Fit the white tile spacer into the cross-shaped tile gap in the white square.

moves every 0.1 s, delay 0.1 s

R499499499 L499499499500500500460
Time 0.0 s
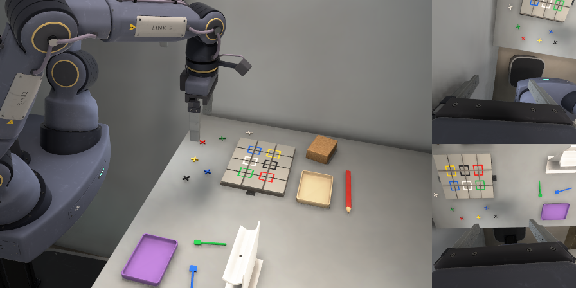C534 R496641479500600500480500402110e434567434 L473623561500600500480500402110e395561567

L505503498500501500460
L514509496500503500460
L526516493500505500460
L536522491500506500460
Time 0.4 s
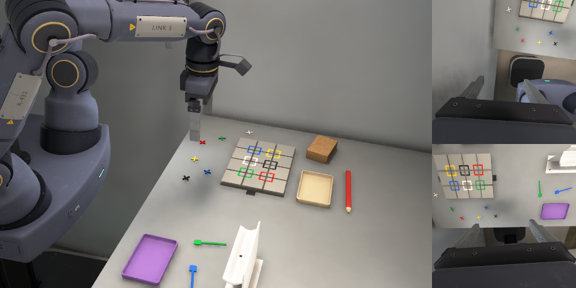C534 R496641479500600500480500402110e434567434 L479628560499600500475500403073e402560567

R499500500 L540526490500507499460
L542528489500507499469
L542530489500507499500
L542531490500507499500
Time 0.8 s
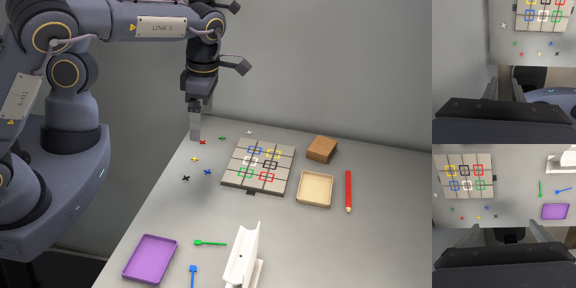C534 R496641479500600500480500402110e434567434 L498640555499600500465499406028e424560566

L540532490500507499500
L539534490500507499500
L538537491500507499500
L535539491500507499500
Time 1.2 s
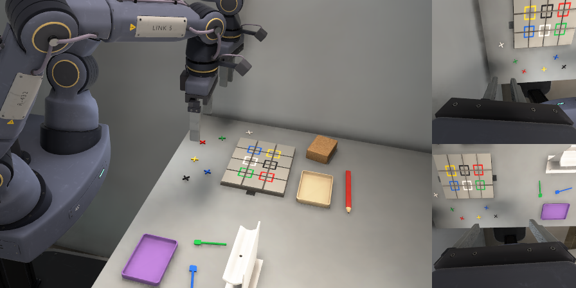C534 R496641479500600500480500402110e434567434 L516656551499600499456499410028e445566563

L530539492500506499500
L526540493500507499500
L519537495500507499500
L512533497500507499500
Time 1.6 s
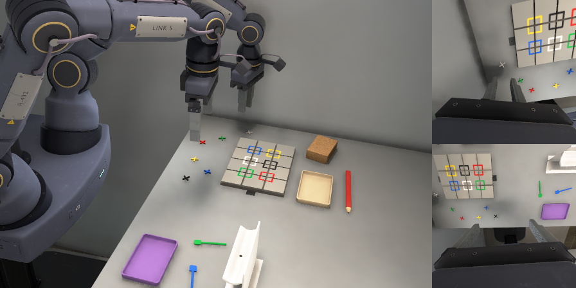C534 R496641479500600500480500402110e433567434 L527673548499600499447499415028e461575561

L506526498500507499500
L503518499500507499500
L500512499
L500507499501502500500
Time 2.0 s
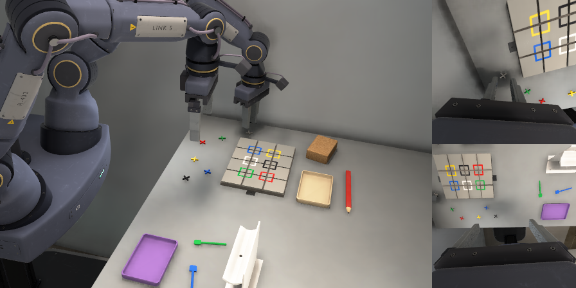C534 R496641479500600500480500402110e433567434 L529683547500600499439499421028e466580561

L499503500
R499499499
hold
hold
L499499499
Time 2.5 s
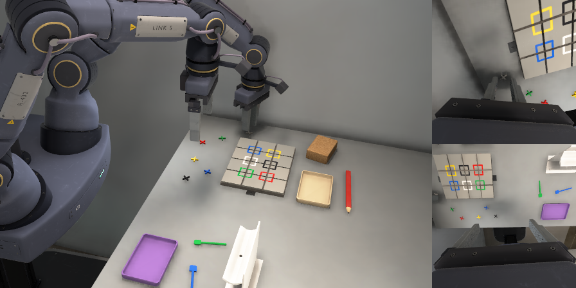C534 R496641479500600500480500402110e433567434 L529684547499600500439500421028e467580561

hold
hold
hold
hold
hold
L498498499
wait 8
L500504500
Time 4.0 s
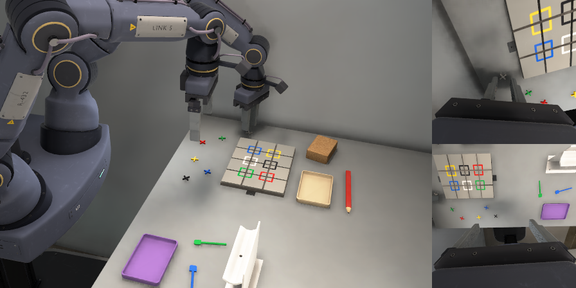C534 R496641479500600500480500402110e433567434 L529684547499600500439500421028e466580561

L501509501
L501510501
L500508500
L499505499
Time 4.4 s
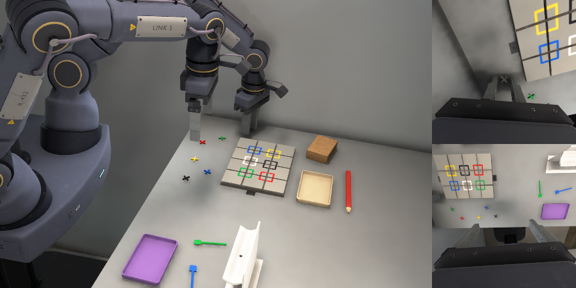C534 R496641479500600500480500402110e433567434 L530688548499600500439500421028e469582560

L499503499
hold
hold
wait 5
L499499499500500499472
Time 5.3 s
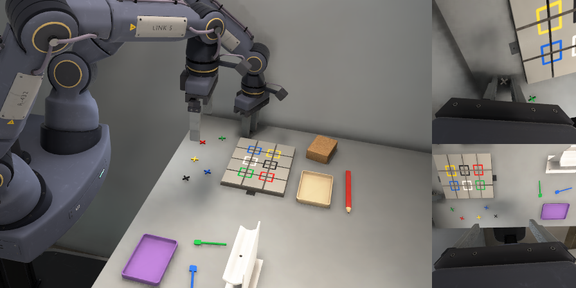C534 R496641479500600500480500402110e433567434 L530689547499600500439500421028e469583560

hold
hold
hold
hold
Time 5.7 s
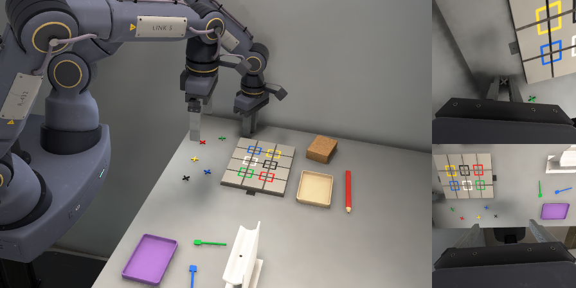C534 R496641479500600500480500402110e433567434 L530689547500600500439500421015e469582560

hold
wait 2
L499492500
L499486498
L499484491500502500500
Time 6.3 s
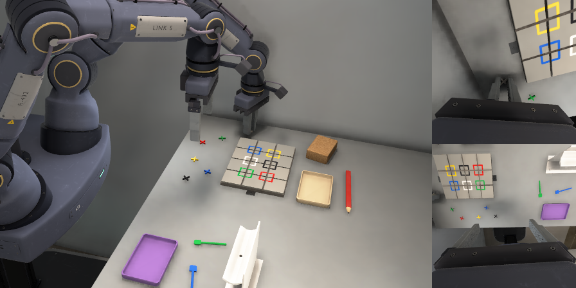C534 R496641479500600500480500402110e433567434 L530686547500600500439500421015e467581560

L498485483500505500500
L498488471500507500500
L498491461500509500500
L497495458500509500500
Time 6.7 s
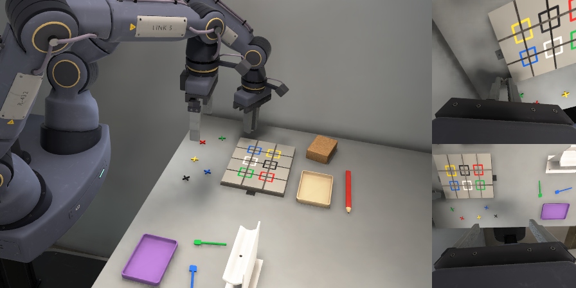C534 R496641479500600500480500402110e433567434 L529681535500600500431500428015e467579556

L497497457500509500500
L497499460500509500500
L498501462500509500500
L498503468499509500500
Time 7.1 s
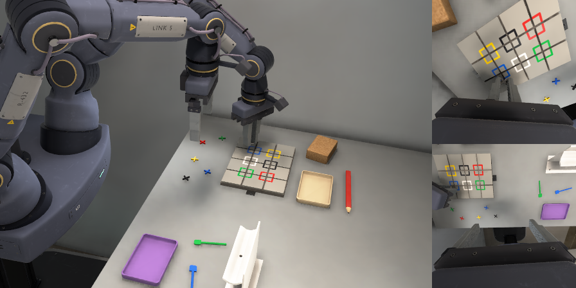C534 R496641479500600500480500402110e433567434 L528681518500600500422500438015e470580549

L498505474499509500500
L499505482500509500500
L499505488500509500500
L499504493
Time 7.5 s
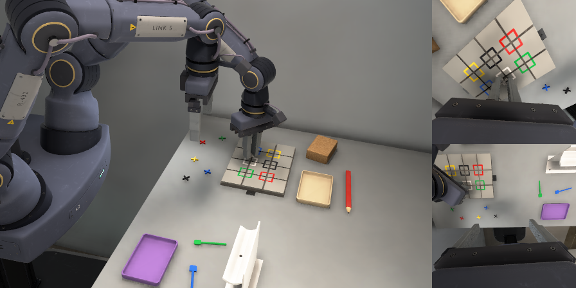C534 R496641479500600500480500402110e433567434 L528683509499600500414499449015e472582545

L499503497500502500500
L499501499
L499500500
hold
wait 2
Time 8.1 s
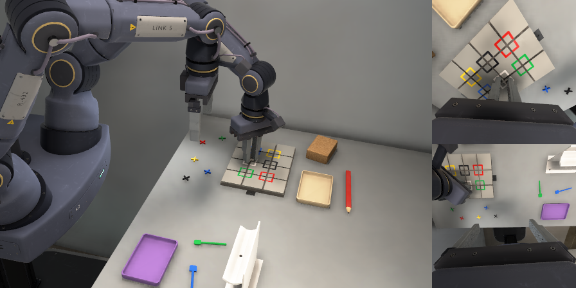C534 R496641479500600500480500402110e433567434 L528685508499600500413499451015e473583545

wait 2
L499500500
L500501500
L500502500
L500502499
L499501499
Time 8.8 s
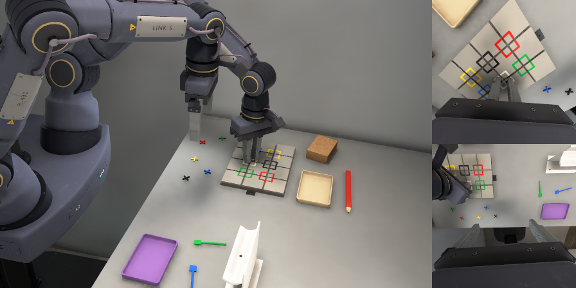C534 R496641479500600500480500402110e433567434 L528685508499600500413499451015e474583544

L499501500
L499500500
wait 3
L499500500500499499510
hold
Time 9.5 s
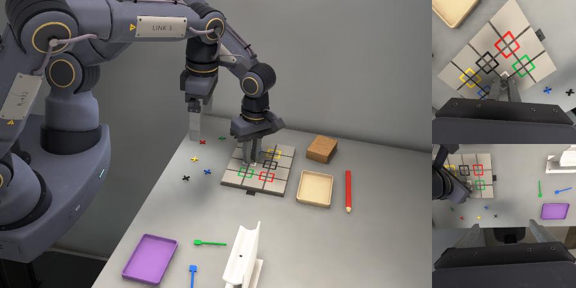C534 R496641479500600500480500402110e433567434 L528686508499600500413499451015e473583544

L499500500500500500500
hold
hold
hold
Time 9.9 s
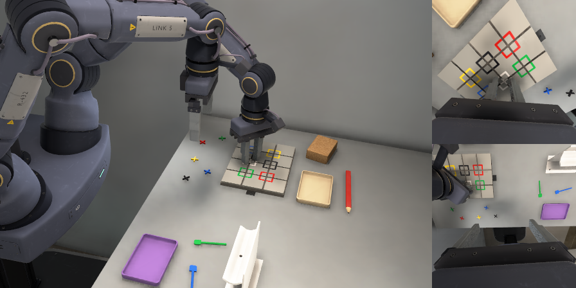C534 R496641479500600500480500402110e433567434 L528686508500600500413500450025e473583544

hold
hold
L497488500500500500540
L495475501500500500540
L492462501500500500540
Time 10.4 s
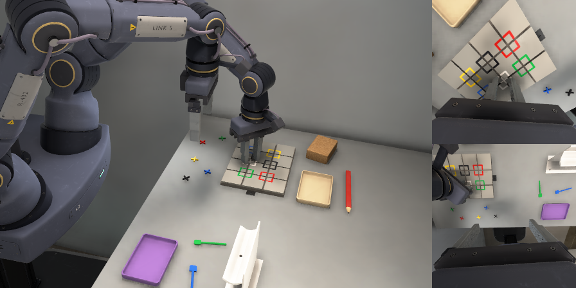C534 R496641479500600500480500402110e433567434 L528683509500600500413500450025e471581545

L488456502500500500540
L485456502500500500540
L483461503500500500540
L485470502500500500538
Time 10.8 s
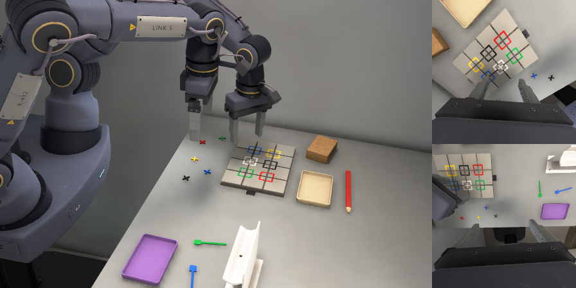C534 R496641479500600500480500402110e433567434 L522665510500600499413500450079e461572549

L488480502
L493489501
hold
hold
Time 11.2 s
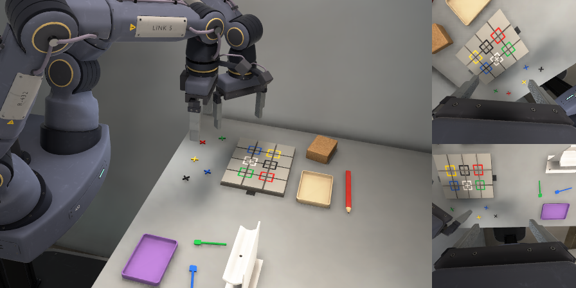C534 R496641479500600500480500402110e434567434 L518657510500600499413500450110e457570551

hold
hold
hold
hold
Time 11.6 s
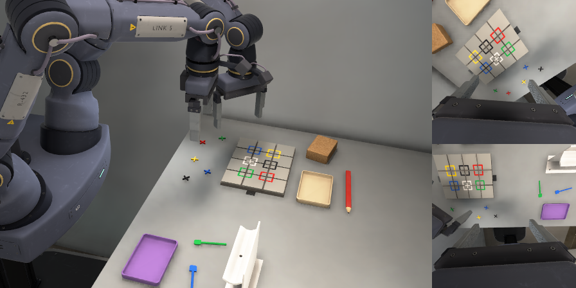C534 R496641479500600500480500402110e434567434 L518657510500600499413500450110e457570550

hold
hold
hold
hold
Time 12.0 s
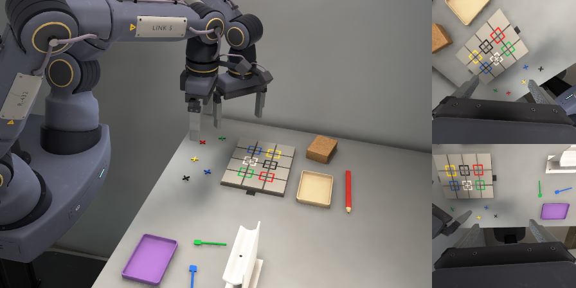C534 R496641479500600500480500402110e433567434 L518657510500600499413500450110e457570550

done
